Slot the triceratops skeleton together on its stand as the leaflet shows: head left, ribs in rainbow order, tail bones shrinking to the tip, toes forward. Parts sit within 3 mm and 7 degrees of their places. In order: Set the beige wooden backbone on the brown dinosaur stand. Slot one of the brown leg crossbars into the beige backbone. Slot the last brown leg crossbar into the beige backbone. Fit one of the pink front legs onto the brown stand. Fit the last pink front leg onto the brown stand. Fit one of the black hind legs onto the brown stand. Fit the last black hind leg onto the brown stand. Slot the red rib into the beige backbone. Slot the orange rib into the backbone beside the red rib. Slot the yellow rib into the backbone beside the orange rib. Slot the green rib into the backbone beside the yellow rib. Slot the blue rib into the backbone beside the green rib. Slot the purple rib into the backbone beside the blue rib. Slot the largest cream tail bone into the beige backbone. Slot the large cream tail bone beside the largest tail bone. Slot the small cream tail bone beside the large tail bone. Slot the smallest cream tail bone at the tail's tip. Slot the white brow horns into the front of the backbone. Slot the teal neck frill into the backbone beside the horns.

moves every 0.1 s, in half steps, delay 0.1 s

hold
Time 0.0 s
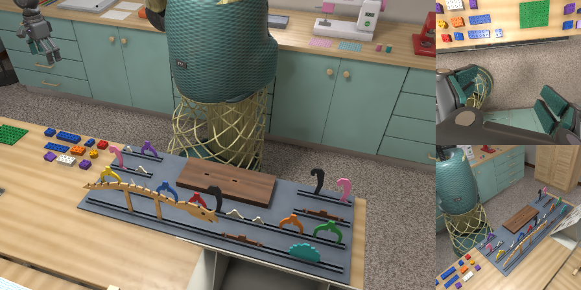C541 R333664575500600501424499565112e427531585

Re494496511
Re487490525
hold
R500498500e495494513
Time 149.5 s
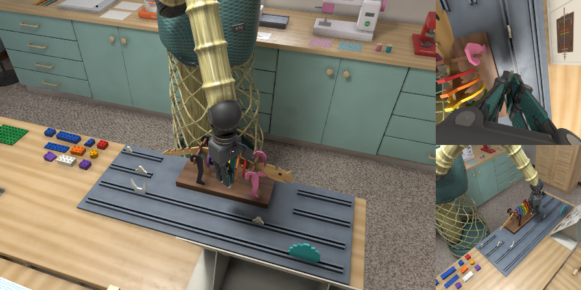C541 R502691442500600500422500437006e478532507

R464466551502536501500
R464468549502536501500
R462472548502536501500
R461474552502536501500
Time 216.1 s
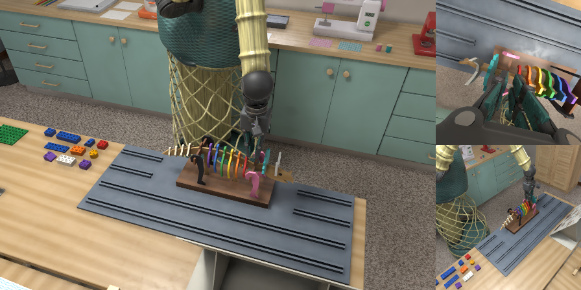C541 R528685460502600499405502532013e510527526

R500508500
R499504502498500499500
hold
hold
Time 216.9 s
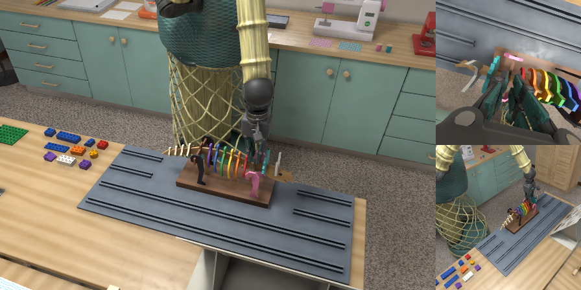C541 R528690460503600498405503532013e511530523

R501526498
R502520501
R502510501
R500502500
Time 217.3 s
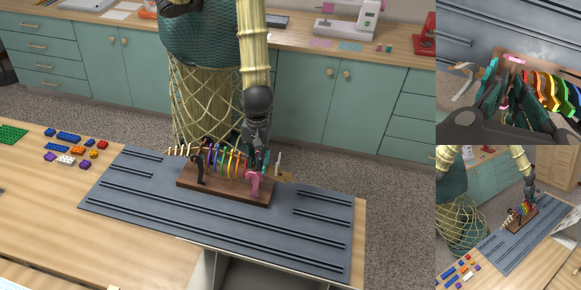C541 R529694459503600498405503532013e512533521

R499500502
R499500502500498500487
hold
R502500501500500500500
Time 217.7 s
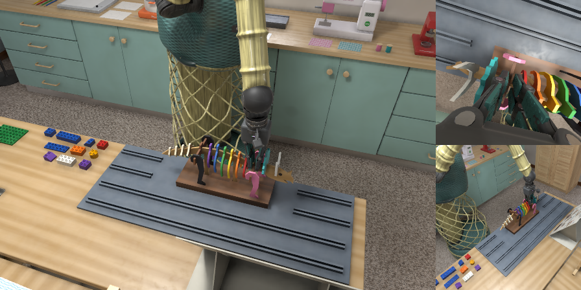C541 R528694459503600498405503531006e511533521

hold
R500500500
hold
hold
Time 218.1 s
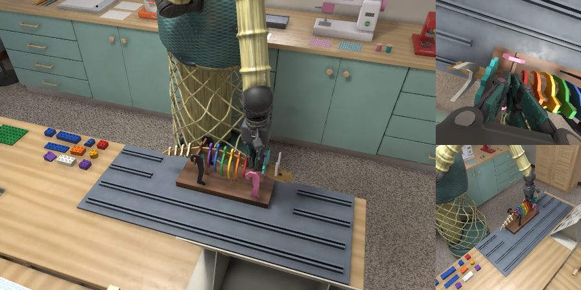C541 R528694459503600498405503531006e511533521

hold
R500500500500500500510
R500500500500500500504
R500494500
R499482502
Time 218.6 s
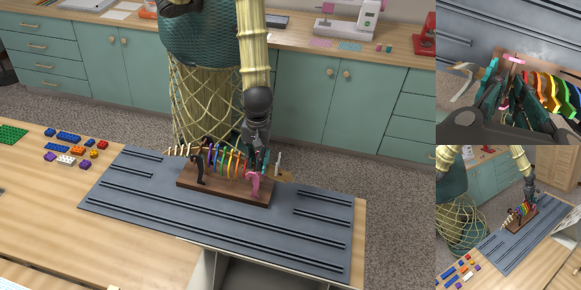C541 R528694459503600498405503531013e511533521

R499460502
R499434502
R500418506
R502412513
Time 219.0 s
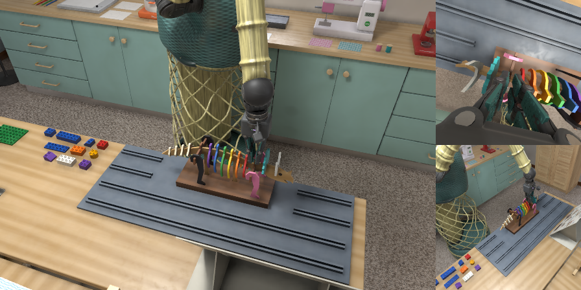C541 R528684460503600498405504531010e509525528

R506418521
R511426531
R513440536502500501540e507464560
R512458534
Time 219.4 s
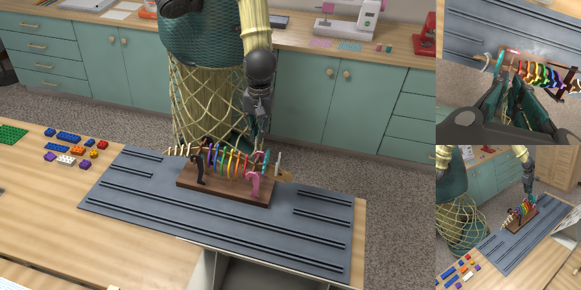C541 R530667465503600497405504531010e509515542

R509482524
R505502510
R502512501
R500508500
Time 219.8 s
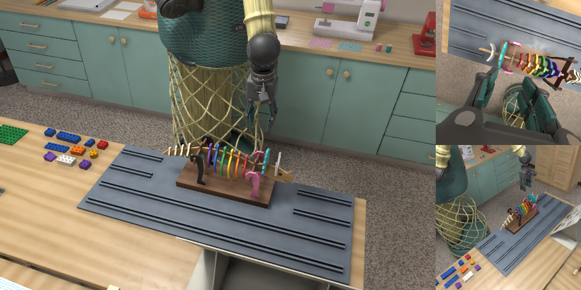C541 R531663469503600498405503531050e510513545

hold
hold
hold
R498490499500500500463
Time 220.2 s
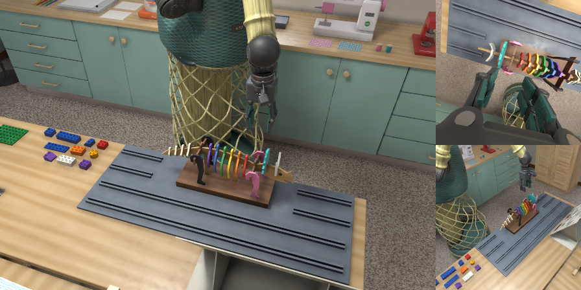C541 R531664469503600498405503531050e510514544

R494480500
R480480504
R460490505
R437506506
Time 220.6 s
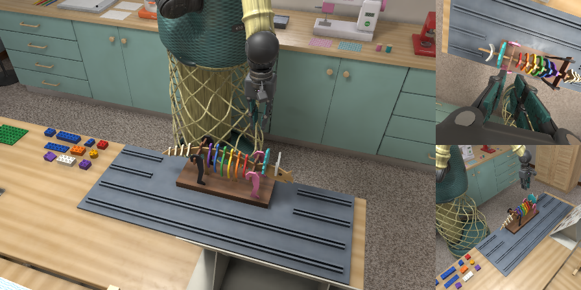C541 R528661469503600498405503531013e506511546

R419520508
R408530511
R408534511
R408538511
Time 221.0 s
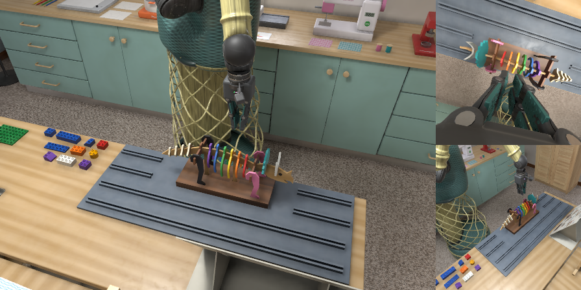C541 R510666471503600498405504531013e494510540

R409538511
R414540511499498502500
R427540509
R447540505
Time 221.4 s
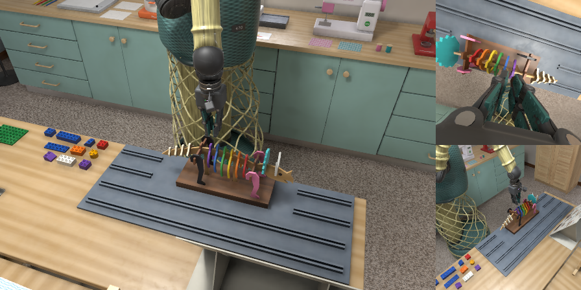C541 R491674474503600498405504530013e482512531

R467538504
R484528503
R495516502
R500508500
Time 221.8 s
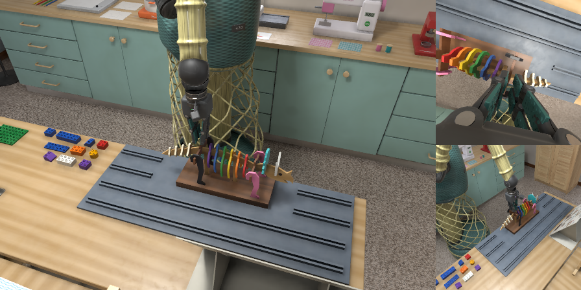C541 R485682474503600498405503530013e479515526

R502504501
hold
hold
hold
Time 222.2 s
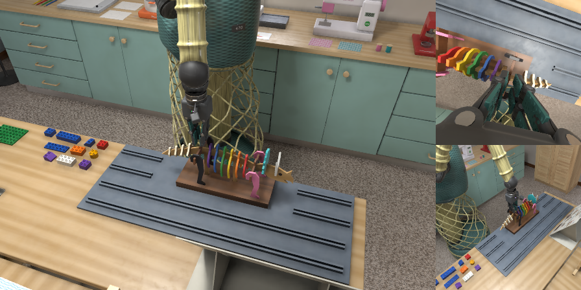C541 R485682474503600498405503530013e479515525

R502510501
R502522501
R502528501502500501500
R500526500
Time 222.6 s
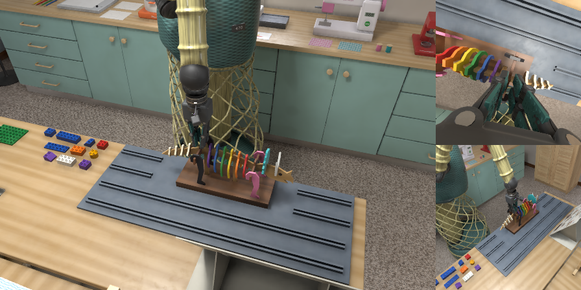C541 R485686474502600499405503530013e480518522

R500518500
R500510500
hold
hold
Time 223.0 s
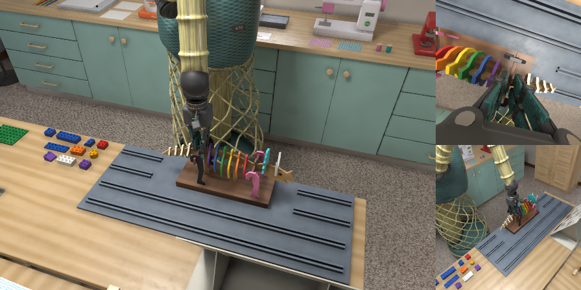C541 R485689474502600499405502530013e480520520

R502500501500500500487
hold
hold
hold
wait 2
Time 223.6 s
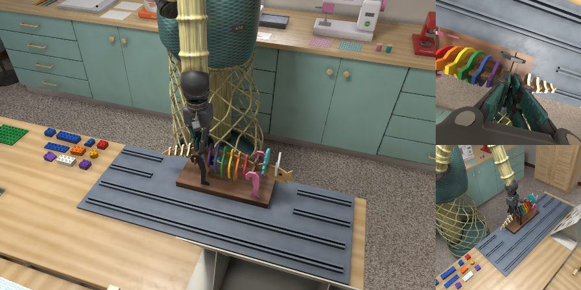C541 R485689474502600499405502530006e480520520

hold
hold
R500500500500500500510
R500500500500500500504
R499494502
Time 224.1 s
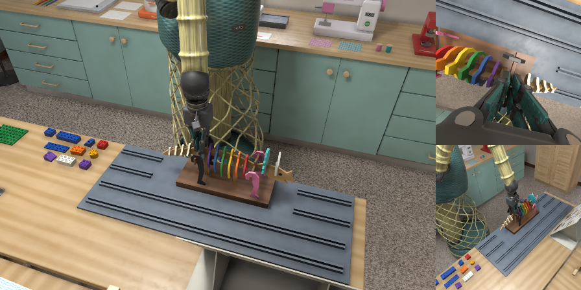C541 R485689474502600499405502530013e480520520

R499482502
R501464504
R502442507
R506424515
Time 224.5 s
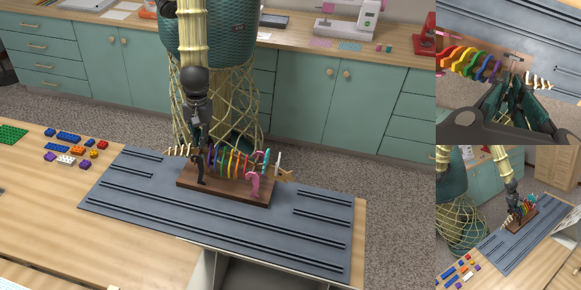C541 R485684475502600499405503530010e480517523

R509412524
R511414529
R511424531
R509440524502500501540
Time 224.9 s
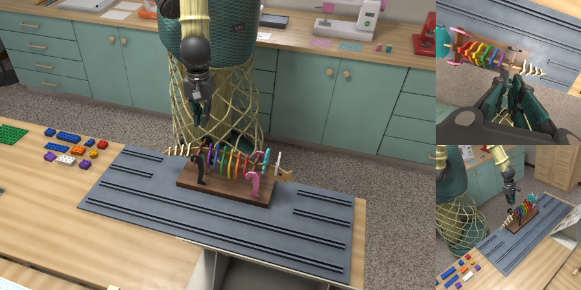C541 R487666480502600498405503530010e480506540

R506456519
R506478515
R504498508
R502508501
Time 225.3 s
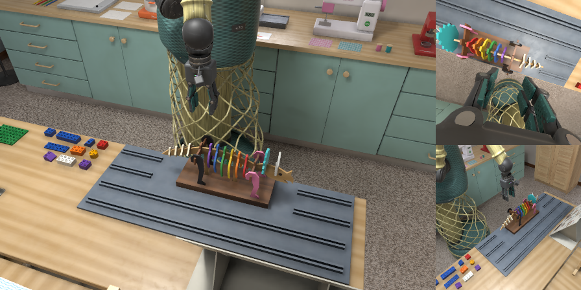C541 R488658484502600499405502530050e481500551

hold
hold
hold
R501500503
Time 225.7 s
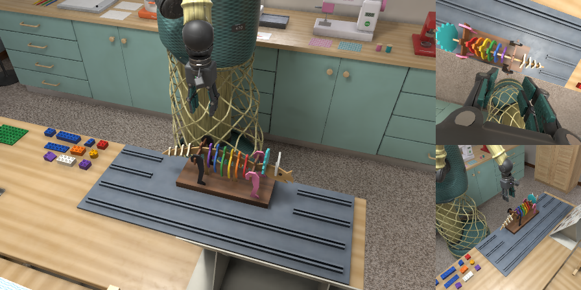C541 R488659484502600499405502530050e481501550

hold
R500500500
hold
hold
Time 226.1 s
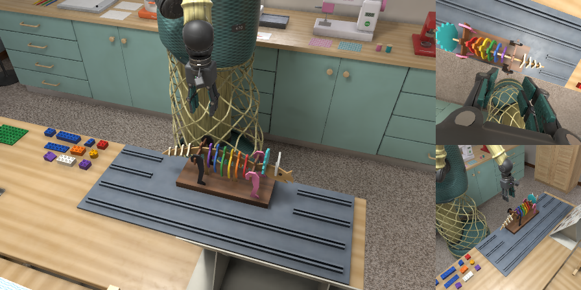C541 R488659484502600499405502530050e481501550

hold
hold
hold
hold
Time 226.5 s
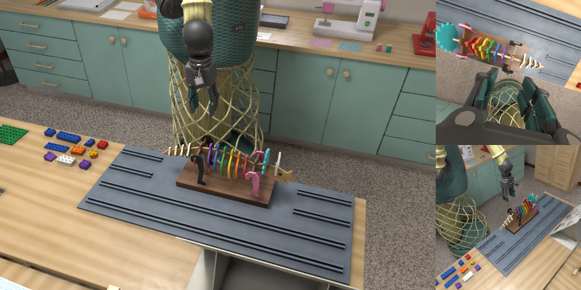C541 R488659484502600499405502530050e481501550

hold
hold
hold
hold
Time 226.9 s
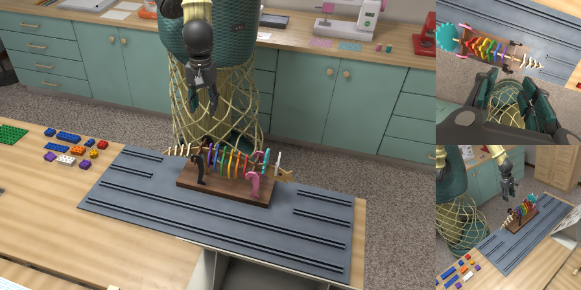C541 R488659484502600499405502530050e481501550

done
